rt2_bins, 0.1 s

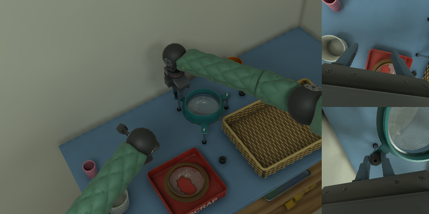R 1049 -124 99, 0 0 -100, -100 -3 0, 26. L 826 140 168, 41 -6 -91, 5 -99 9, 80. Camera 108 327 1288, 59 -23 -77, -47 -88 -9

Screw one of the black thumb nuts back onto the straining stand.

0 128 128 128 128 128 84 255 128 128 128 128 128 128 71
